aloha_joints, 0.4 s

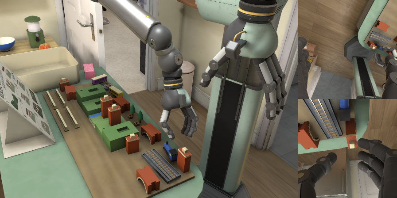R joints 82 21 -113 112 -46 -25 18, 426 44 150, 17 35 -92, -90 44 0, 35, tips 0 -27 145, 23 26 147, 0 25 147, -23 25 147. L joints 134 32 -132 95 -72 34 -126, 563 255 444, 0 0 -100, 0 -100 0, 126, tips 0 76 145, 23 -74 147, 0 -74 147, -23 -74 147. Torso joints 886. Base. Camera 1055 432 729, -66 -54 -53, -65 76 2
[2.333, 0.564, -2.298, 1.655, -1.259, 0.597, -2.191, 1.00, 0.000, 0.076, 0.145, 0.023, -0.074, 0.147, 0.000, -0.074, 0.147, -0.023, -0.074, 0.147, 1.431, 0.359, -1.970, 1.955, -0.799, -0.438, 0.306, 0.28, 0.000, -0.027, 0.145, 0.023, 0.026, 0.147, 0.000, 0.025, 0.147, -0.023, 0.025, 0.147, 0.886, 0.000, 0.000, 0.000]

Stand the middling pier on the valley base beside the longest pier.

[2.333, 0.565, -2.297, 1.655, -1.259, 0.597, -2.191, 1.00, 0.000, 0.076, 0.145, 0.023, -0.074, 0.147, 0.000, -0.074, 0.147, -0.023, -0.074, 0.147, 1.403, 0.295, -1.969, 1.874, -0.770, -0.404, 0.224, 0.28, 0.000, -0.028, 0.145, 0.023, 0.026, 0.147, 0.000, 0.025, 0.146, -0.023, 0.025, 0.147, 0.886, 0.000, 0.000, 0.000]
